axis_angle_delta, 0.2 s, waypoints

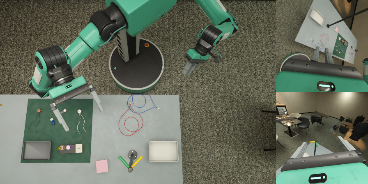R 407 -536 718, 95 -17 -25, -8 -94 34, 110. L 472 -53 416, 22 -64 -74, -38 -76 54, 19. Camera 544 -432 1325, -15 13 -98, 62 78 1

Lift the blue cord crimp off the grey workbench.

right position: 0.0 0.0 0.0; rotation: -0.54 -0.83 0.16 0.1
left position: 1.3 -1.2 -3.8; rotation: 0.35 0.84 0.41 9.8
